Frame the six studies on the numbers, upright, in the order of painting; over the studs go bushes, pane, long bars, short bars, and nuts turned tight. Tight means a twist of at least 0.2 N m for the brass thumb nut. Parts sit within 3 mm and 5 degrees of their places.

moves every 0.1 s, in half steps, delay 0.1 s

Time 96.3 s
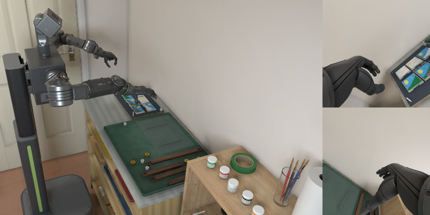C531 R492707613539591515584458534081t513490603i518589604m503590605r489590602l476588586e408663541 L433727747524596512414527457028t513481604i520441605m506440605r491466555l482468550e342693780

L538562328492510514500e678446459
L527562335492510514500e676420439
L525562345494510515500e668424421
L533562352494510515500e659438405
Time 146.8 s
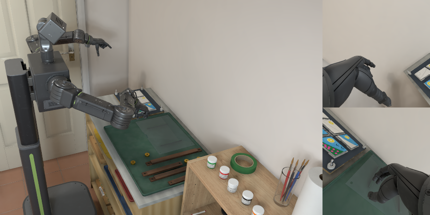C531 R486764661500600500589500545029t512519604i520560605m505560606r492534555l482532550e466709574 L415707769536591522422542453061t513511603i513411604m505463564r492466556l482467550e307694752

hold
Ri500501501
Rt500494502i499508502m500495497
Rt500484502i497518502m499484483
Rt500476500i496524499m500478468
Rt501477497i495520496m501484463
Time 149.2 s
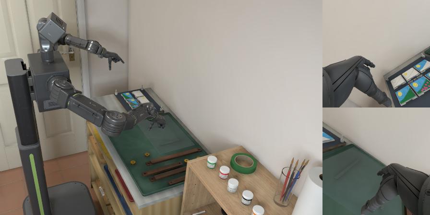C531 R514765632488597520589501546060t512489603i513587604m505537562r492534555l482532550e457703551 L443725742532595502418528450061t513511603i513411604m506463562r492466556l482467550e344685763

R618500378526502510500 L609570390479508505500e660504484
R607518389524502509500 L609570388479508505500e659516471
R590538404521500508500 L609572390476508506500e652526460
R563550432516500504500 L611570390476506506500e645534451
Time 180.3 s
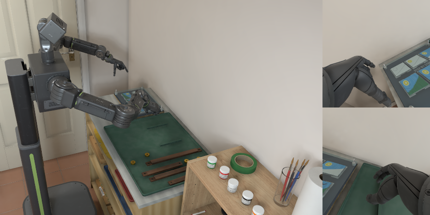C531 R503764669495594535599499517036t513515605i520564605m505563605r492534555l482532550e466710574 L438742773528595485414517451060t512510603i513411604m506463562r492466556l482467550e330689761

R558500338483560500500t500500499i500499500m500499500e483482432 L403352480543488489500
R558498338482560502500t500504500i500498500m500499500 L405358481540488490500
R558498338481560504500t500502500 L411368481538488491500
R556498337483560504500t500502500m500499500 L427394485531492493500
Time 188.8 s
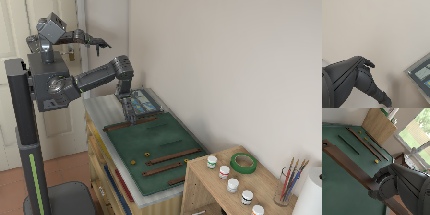C531 R472762641500600500545500411021t514523605i520557605m506556605r491536547l482535543e462663612 L415707770536591522422542453060t512510603i513411604m506463562r492466556l482467550e307694752

hold
B500503503
B499513513
B498527527
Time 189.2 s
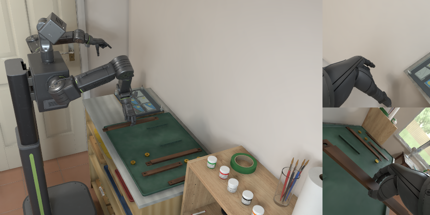C531 R472762642500600500545500411021t514523605i520557605m506556605r491536547l482535543e461663615 L414707770535591522422542453060t512510603i513411604m506463562r492466556l482467550e305694753

B497540540
B495549550
B494553555
B494554555
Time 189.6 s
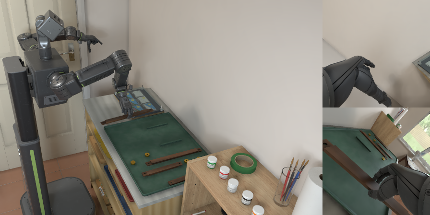C531 R463762666500600500554500416021t514523605i520557605m506556605r491536547l482535543e456663636 L393707788533591525427542445060t512510603i513411604m506463562r492466556l482467550e287694758

B495549551
B496541542
R505500493 B498529530
B499515516
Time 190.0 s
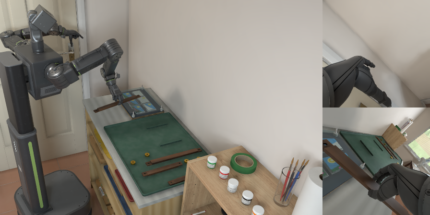C531 R443762701500600500566499425021t514522605i520557605m506556605r491536547l482535543e441663672 L355708811529591530437542435060t512510603i513411604m506463562r492466556l482467550e254694765

Rt500512497
hold
hold
hold
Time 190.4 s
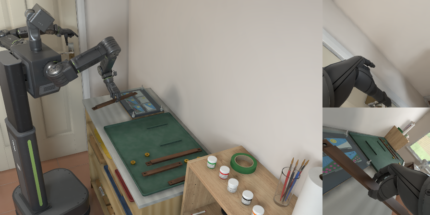C531 R442762703500600500568500426021t513522605i520556605m506556605r491536547l482535543e440663673 L352707811528591531438542434060t512510603i513411604m506463562r492466556l482467550e253694765

hold
hold
hold
hold
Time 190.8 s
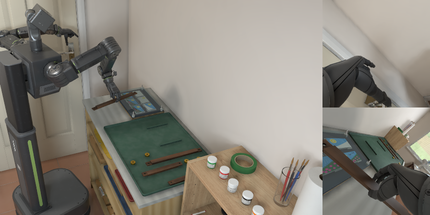C531 R441762704500600500568500426021t513522605i520556605m506556605r491536547l482535543e440663674 L351708812529591530438542433060t512510603i513411604m506463562r492466556l482467550e253694765

hold
hold
hold
hold
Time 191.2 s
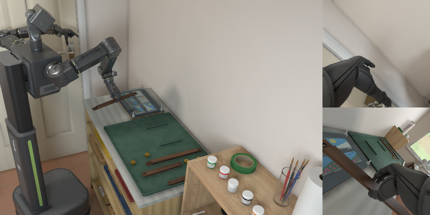C531 R442762704500600500568500426021t513522605i520556605m506556605r491536547l482535543e440663674 L352707812528591531438542434060t512510603i513411604m506463562r492466556l482467550e253694765

hold
R507506503500494500500
R521510512500486500500
R550510536500466500500
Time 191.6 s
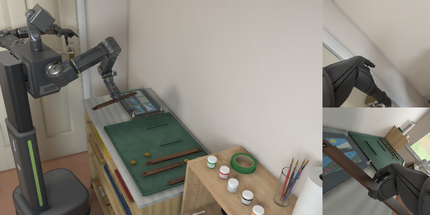C531 R442762704500600500568500427021t513522605i520556605m506556605r491536547l482535543e440663674 L351707812528591530438542434060t512510603i513411604m506463562r492466556l482467550e253694765

R581506561500446500500
R610502583502426501500e520530488
R628500596502414501500e530546477
R638498604503406499500e542566463
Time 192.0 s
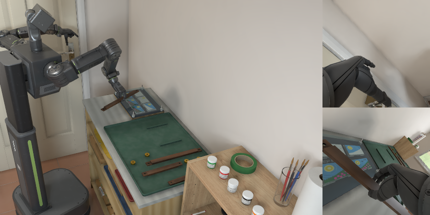C531 R454764714499600500586501450021t513522605i520556605m506556605r491536547l482535543e442668673 L351707812528591530438542434060t512510603i513411604m506463562r492466556l482467550e253694765

R643498606503404499500e544584457
R645496607503404497500e541602460
R647496603501404496500e527602474
R641500597501408496500
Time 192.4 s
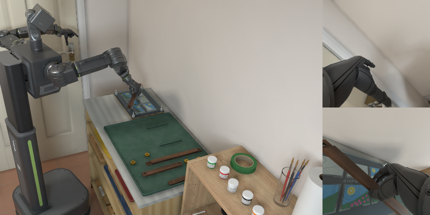C531 R473764730498600499600502492021t513522605i520556605m506556605r491536547l482535543e447677668 L352707812528591531438542434060t512510603i513411604m506463562r492466556l482467550e253694765

R630506586503416497500
R600518564504436495500
R566524540506458496500
R535522520504478495500
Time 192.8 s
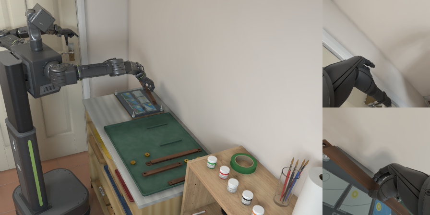C531 R493765745498600498593503538021t513522605i520556605m506556605r491536547l482535543e447692670 L352707812528591531438542434060t512510603i513411604m506463562r492466556l482467550e252693765

hold
hold
hold
hold
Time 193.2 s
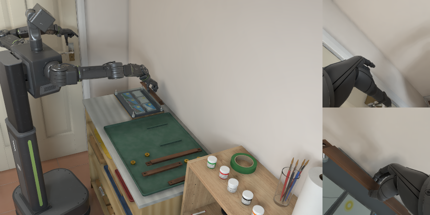C531 R498768748500600499589500546021t513522605i520556605m506556605r491536547l482535543e445697673 L352707812528591531438542434060t512510603i513411604m506463562r492466556l482467550e252693765

hold
Ri499494499m499493497l501499501
hold
hold
Rl501499501
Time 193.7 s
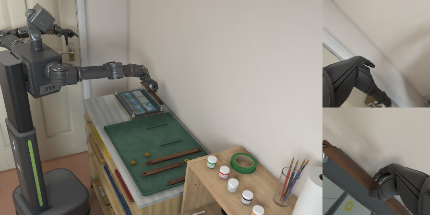C531 R498768748500600500589500546021t513522605i520556605m505556605r491536547l482534543e445697673 L352707812528591530438542434060t512510603i513411604m506463562r492466556l482467550e252693765

Rm500494498
hold
hold
hold
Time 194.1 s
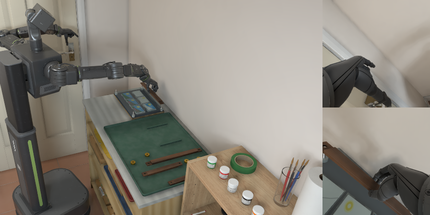C531 R498768748500600500589500546021t513522605i520556605m505556605r491536547l483533544e445697673 L352707812528591530438542434060t512510603i513411604m506463562r492466556l482467550e252693765

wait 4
R500498496
hold
hold
R498502493502498501500
R499506491
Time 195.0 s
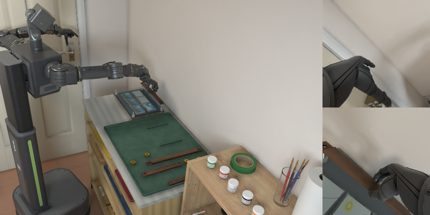C531 R498768748500600500589500546021t513522605i520556605m505556605r491536547l483533544e445697673 L352707812528591530438542434060t512510603i513411604m506463562r492466556l482467550e252693765

R500508489504498501500
R501510487
R500510489
R498512493
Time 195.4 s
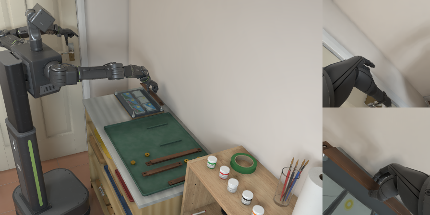C531 R498769747500600501588500547021t513522605i520556605m505556605r491536547l483533544e446698671 L352707812528591530438542434060t512510603i513411604m506463562r492466556l482467550e252693765

R500510496
hold
R499500497
hold
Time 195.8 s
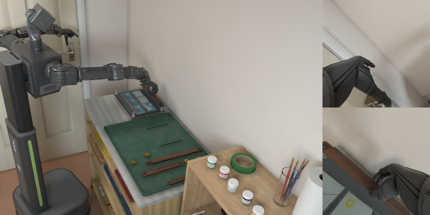C531 R498771747499600501588500547021t513522605i520556605m505556605r491536547l483533544e446699672 L352707812528591530438542434060t512510603i513411604m506463562r492466556l482467550e252693765

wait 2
R500512496
R501526498
R501530498
R501526498
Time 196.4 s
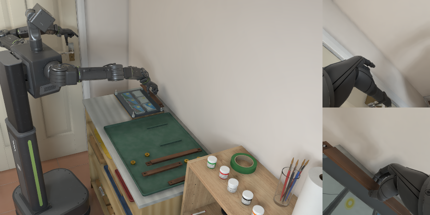C531 R498773747499600501588500547021t513522605i520556605m505556605r491536547l483533544e445701673 L351707812528591531438542434060t512510603i513411604m506463562r492466556l482467550e252693765

hold
hold
hold
hold
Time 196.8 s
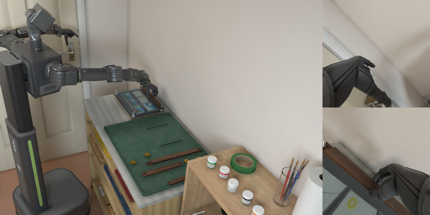C531 R498776747499600501588500547021t513522605i520556605m505556605r491536548l483533544e444703673 L351707812528591531438542434060t512510603i513411604m506463562r492466556l482467550e252693765

hold
Rt500506499i500497499m500497499l500500501
Rt500499500i500499500m500499500l500500501
Ri500501500m500501500l501500500
Rt500499500i500502500m500502500l500500499
Rt500499500i500503500m500503500
